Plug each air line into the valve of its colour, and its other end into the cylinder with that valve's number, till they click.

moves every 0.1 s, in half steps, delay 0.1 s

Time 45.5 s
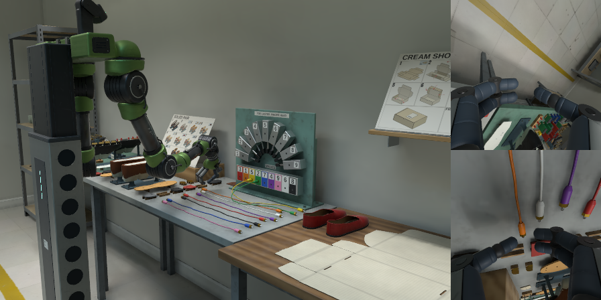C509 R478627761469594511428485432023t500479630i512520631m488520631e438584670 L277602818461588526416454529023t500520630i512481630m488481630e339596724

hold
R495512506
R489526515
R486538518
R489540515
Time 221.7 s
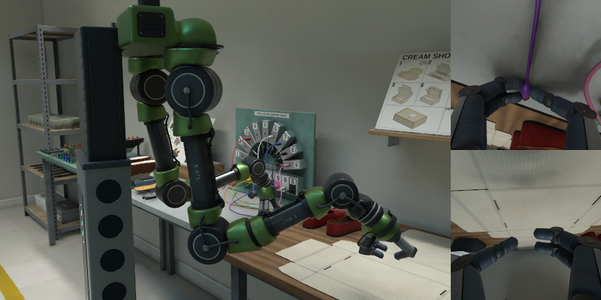C509 R607606493542581541431500572023t500480630i512520630m488520630e494596498 L551636645515594471558515580009t500514629i512488631m488488631e456595608

L492466499500498500500t500480485i500517490m500516490
L484450499503494500500t500478482i500518489m500517488
L465434503506488501500t500483488i500516490m500515490
L447420509508482501500
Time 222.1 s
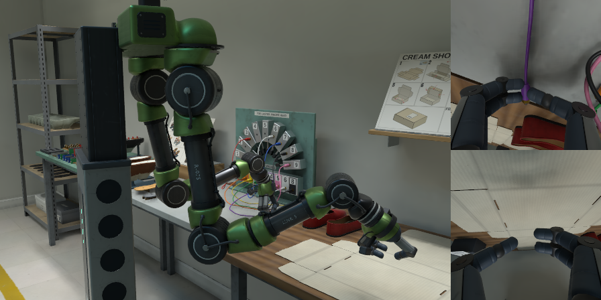C509 R607606493542581541431500572023t500480630i512520630m488520630e494596498 L549631644516595472556515581004t500510626i512489631m488489631e456595608

L432406522511476502500
L425396537515470504500t500483488i500517489m500517489
L422390549516468506500t500481485i500519487m500519487
L423388558518464504500t500479482i500521485m500521485
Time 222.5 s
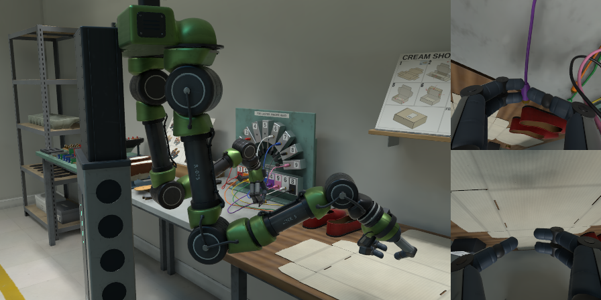C509 R607606493542581541431500572023t500480630i512520630m488520630e494596498 L538614649518597482543509590004t500510626i512489631m488489631e452595606

L424388562519464506500t500478481i500522484m500522484
L426388565519462506500
L430390570519460506500
L434390577519460506500
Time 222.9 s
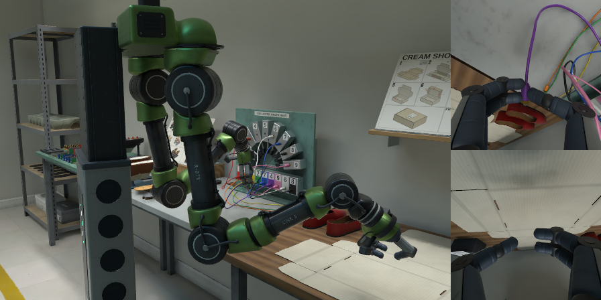C509 R607606493542581541431500572023t500480630i512520630m488520630e494596498 L528599659518598494526501597003t500510626i512490631m488489631e453595608

L440392585519460506500
L448394592520460508500
L457396598520460508500
L468400602519458506500
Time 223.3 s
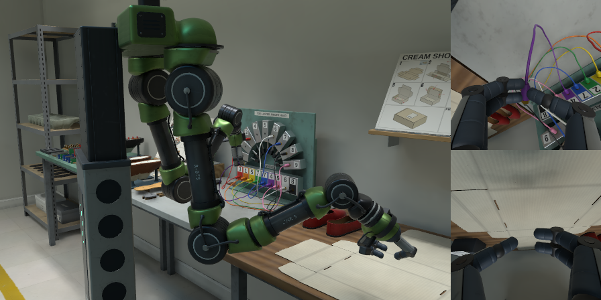C509 R607606493542581541431500572023t500480630i512520630m488520630e494596498 L518582672515599508505491600003t500510626i512490631m488489631e461593615

L480402606519458506500
L495404610519458506500
L513408611517460507500
L531414611517460507500
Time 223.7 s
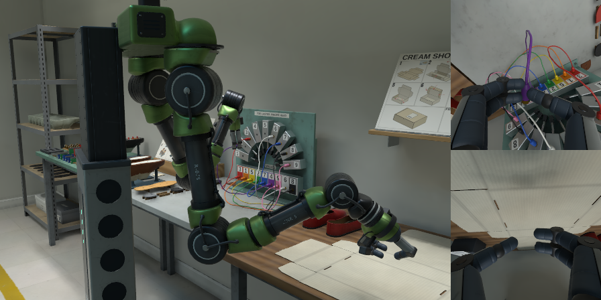C509 R607606493542581541431500572023t500480630i512520630m488520630e494596498 L516566690509597521482481597003t500510626i512490631m488489631e473586627

L548422611516460506500
L560432614518462504500
L569446616518462504500
L571464616516464506500
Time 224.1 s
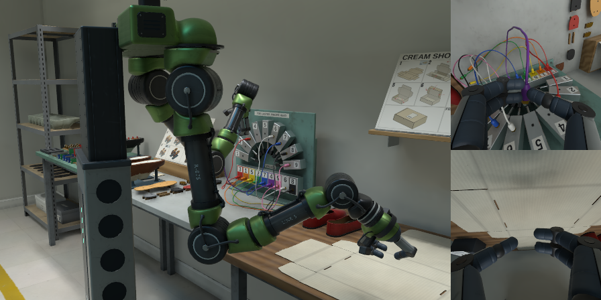C509 R607606493542581541431500572023t500480630i512520630m488520630e494596498 L525554710499595531461471587003t500510626i512490631m488489631e490571642

L562500606514468505500
L547534589512474503500
L526556567508482501500
L514558547
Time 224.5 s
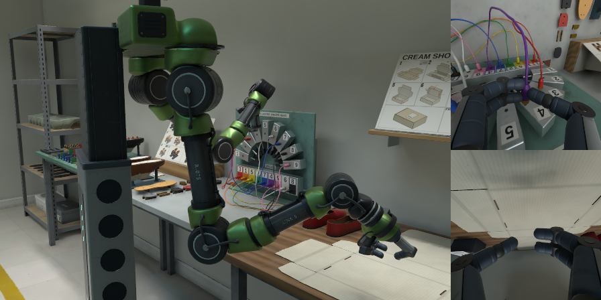C509 R607606493542581540431500572023t500480630i512520630m488520630e494596498 L533555725491593535449465579003t500510626i512490631m488489631e495563647

L505544528
L501528514t500479483i500520485m500521485
Lt500481486i500518487m500519487
Lt500484489i500515489m500516489
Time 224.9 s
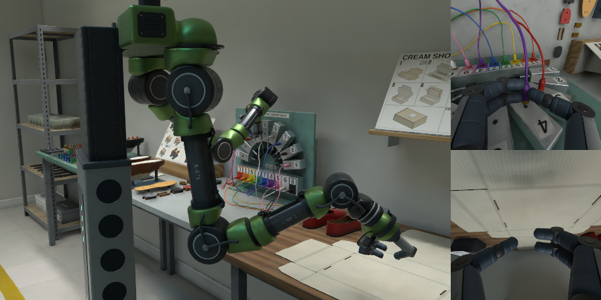C509 R607606493542581540431500572023t500480630i512520630m488520630e494596498 L534562730490593536447464577003t500510626i512490631m488489631e495563648

hold
hold
hold
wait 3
L501500502500498503500
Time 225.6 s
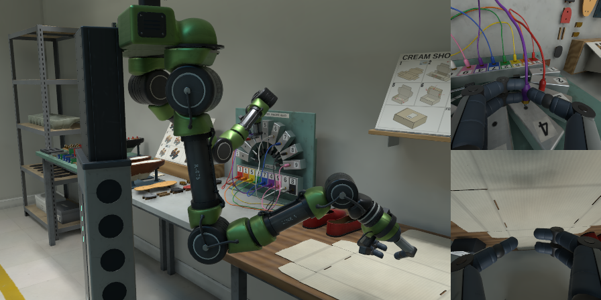C509 R607606493542581540431500572023t500480630i512520630m488520630e494596498 L534562730490593537447464577004t500510626i512490631m488489631e495564648

L504502505499496506500
L507502507
L509500509500496503500
L509498509498498501500
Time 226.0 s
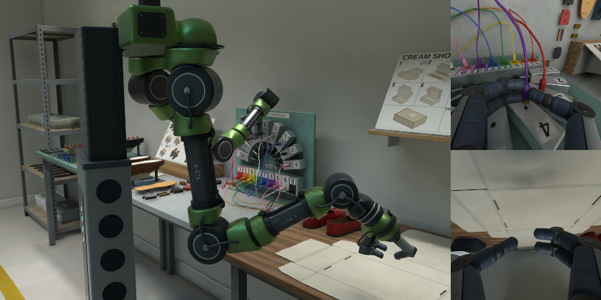C509 R607606493542581540431500572023t500480630i512520630m488520630e494596498 L535563731487592536446463576004t500510626i512490631m488489631e496562649

L509498509
L511498509
L513496511
L515494511t500482488i500517489m500517489
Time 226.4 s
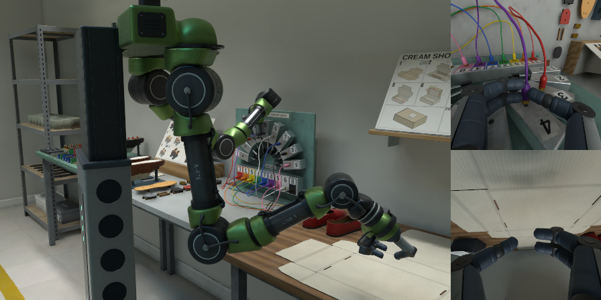C509 R607606493542581541431500572023t500480630i512520630m488520630e494596498 L537563732487593535446464576004t500510626i512490631m488489631e497560650

L517496513t500480485i500519486m500519487
L519496513t500478482i500521484m500521485
L521498515t500478481i500522483m500522484
hold
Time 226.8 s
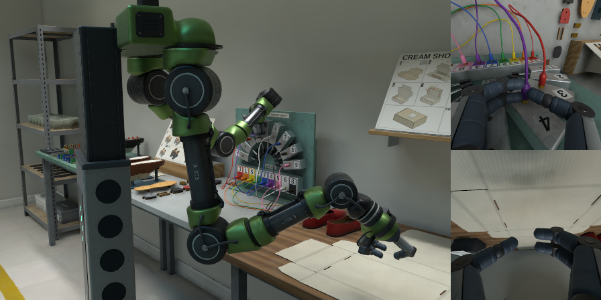C509 R607606493542581541431500572023t500480630i512520630m488520630e494596498 L538562733487593535446464576004t500510626i512490632m488489631e498558651

hold
hold
L511498509
L507498503
L502498499
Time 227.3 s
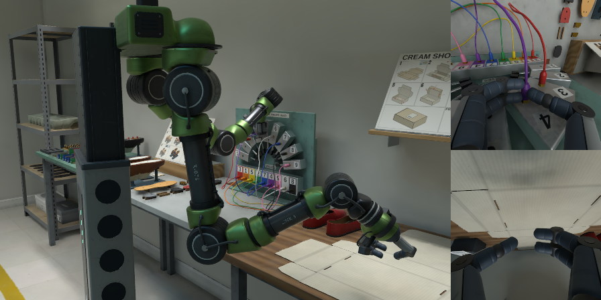C509 R607606492542581541431500572023t500480630i512520630m488520630e494596498 L538562734486593535446464576004t500510626i512490631m488489631e498557651

L500498497
L500498497
hold
L504498499
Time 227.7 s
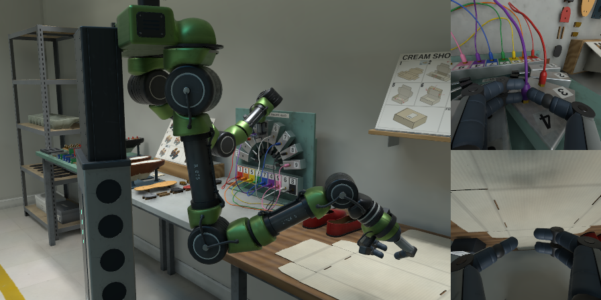C509 R607606493542581540431500572023t500480630i512520630m488520630e494596498 L538562734487593535446464576004t500510626i512490631m488489631e498558651

hold
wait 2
L507498503
L508498504
L512498506
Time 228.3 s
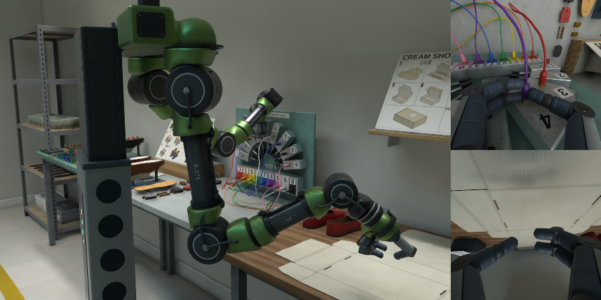C509 R607606493542581541431500572023t500480630i512520630m488520630e494596498 L538562734487593535446464576004t500510626i512490631m488489631e498558651

L514498509
L515498511
L514498509
L509498506
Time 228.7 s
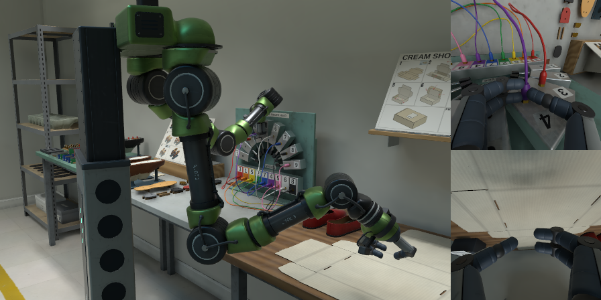C509 R607606492542581541431500572023t500480630i512520630m488520630e494596498 L538562734486593535446464576004t500510626i512489631m488489631e498557651

L503498500
hold
hold
hold
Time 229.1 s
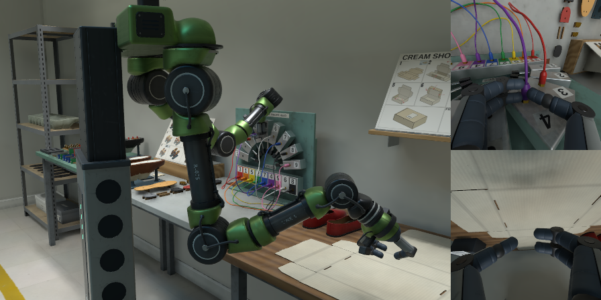C509 R607606493542581541431500572023t500480630i512520630m488520630e494596498 L538562734487593535446464576004t500510626i512490631m488489631e498558651

hold
L502498499t500478482
L500496497t500484488i500515489m500516489
Lt500498498i500502496m500503496
L502494496t500509503i500492499m500493499
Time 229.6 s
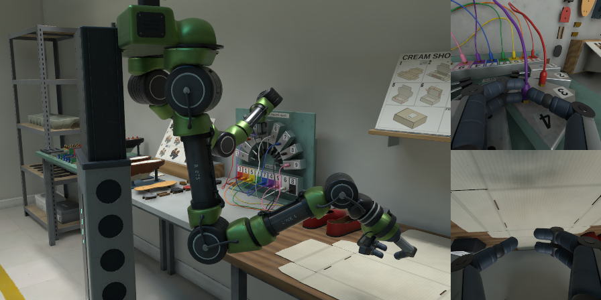C509 R607606493542581540431500572023t500480630i512520630m488520630e494596498 L538562734487593535446464576004t500510626i512490631m488489631e498558651

Lt500511504i500491500m500492500
L501490494t500512504i500491500m500491500
L500480493t500506502i500496500m500496500
L501464484t500501500m500499500
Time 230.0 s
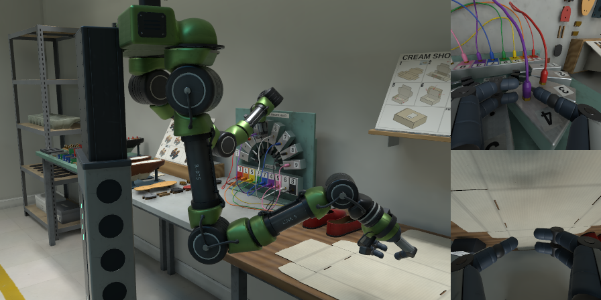C509 R607606493542581540431500572023t500480630i512520630m488520630e494596498 L539561733487593535446464576023t500521630i512481631m488481630e498558650

L497446472500504500500
L492436454499508498500
L489434427498516497500
L491442398498522497500
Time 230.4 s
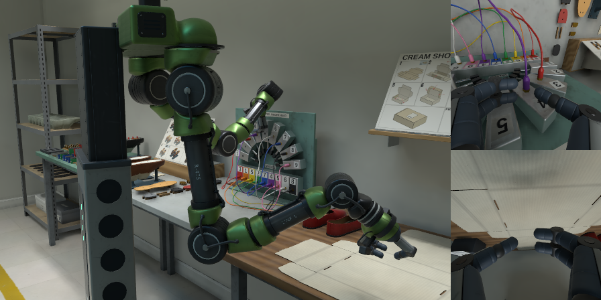C509 R607606493542581540431500572023t500480630i512520630m488520630e494596498 L538553729488593535448464577023t500521629i512480630m488481630e500557650

L497462376496528495500
L506484365495530496500
L516506361492532496500
L521524362489534495500
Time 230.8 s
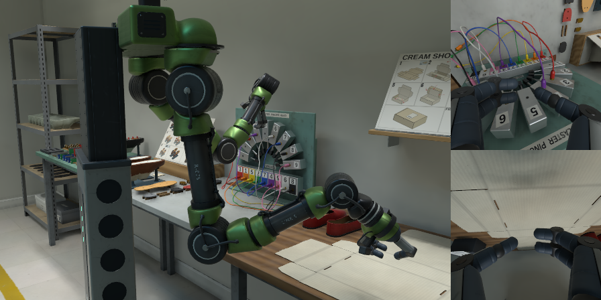C509 R607606493542581540431500572023t500480630i512520630m488520630e494596498 L539548707497594535461467586023t500521629i512480630m488481630e499565640

L527542367489536495500
L532556376486536495500
L536570385486536495500
L540580395485536496500
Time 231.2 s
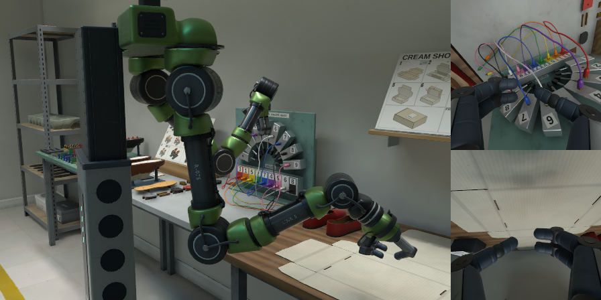C509 R607606493542581541431500572023t500480630i512520630m488520630e494596498 L544556687506596529478473594023t500521629i512480630m488481630e496573629

L545588401484534494500
L549592408484534494500
L553594413482534496500
L556598417481534494500
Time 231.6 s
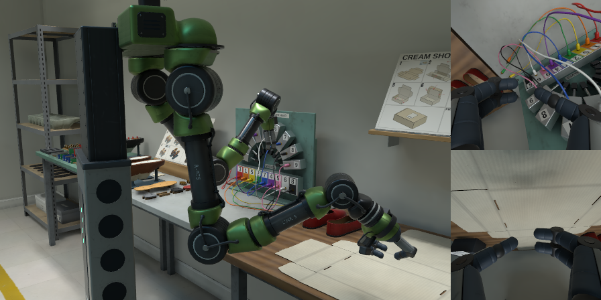C509 R607606493542581541431500572023t500480630i512520630m488520630e494596498 L551568673512597520493481598023t500521629i512480630m488481630e491579622

L558600424479532495500
L560604430479532495500
L562608436479530495500
L562612443478530494500
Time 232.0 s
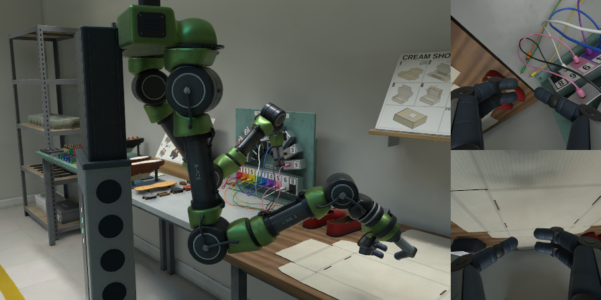C509 R607606493542581541431500572023t500480630i512520630m488520630e494596498 L561585661516598507511491599023t500521629i512480630m488481630e486583617

L559618455478530494500
L554624469478532494500
L547628486478532494500
L541630505478532494500
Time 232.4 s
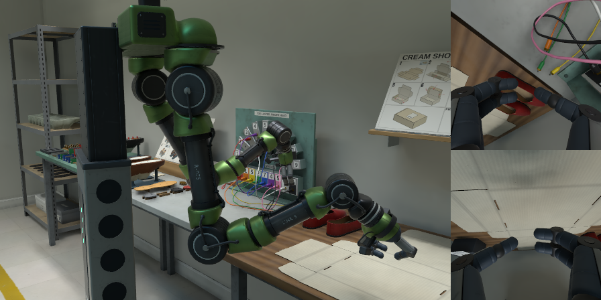C509 R607606493542581541431500572023t500480630i512520630m488520630e494596498 L571604653518598492528502596023t500521629i512480630m488481630e483585615

L538620532481530494500
L533602555481530494500
L515572568485524493500
L496544567488520494500
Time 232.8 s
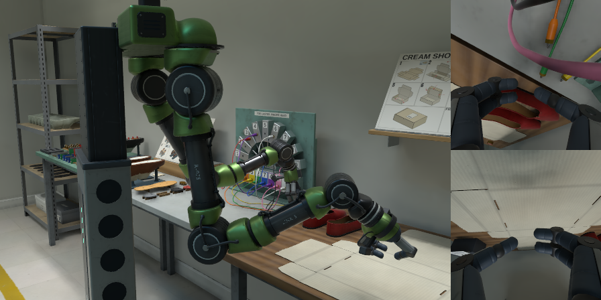C509 R607606493542581541431500572023t500480630i512520630m488520630e494596498 L577623657518596478544512589023t500521629i512480630m488481630e482585618

L485522551
L485510531
L491502514
L495500506
